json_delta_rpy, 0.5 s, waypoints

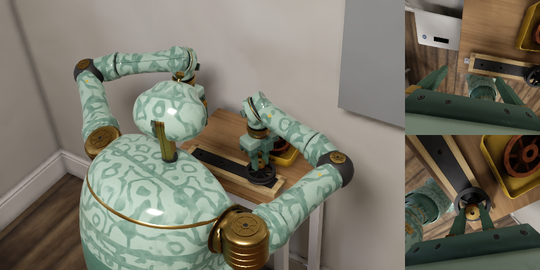R 467 27 84, 0 0 -100, 99 -15 0, 29. L 436 287 153, -1 0 -100, 13 -99 0, 110. Base. Camera -486 -813 1294, 50 57 -65, 69 -71 -9

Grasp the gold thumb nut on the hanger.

{"right": {"position": {"x": -0.4, "y": -0.1, "z": 0.4}, "rotation": {"roll": 0.0, "pitch": 0.1, "yaw": -12.7}, "grip": 0.21}, "left": {"position": {"x": -0.2, "y": -0.9, "z": -0.3}, "rotation": {"roll": -0.4, "pitch": 0.1, "yaw": -0.3}}, "base": {"forward": 0.2, "left": 0.4, "turn_left": 0.0}}
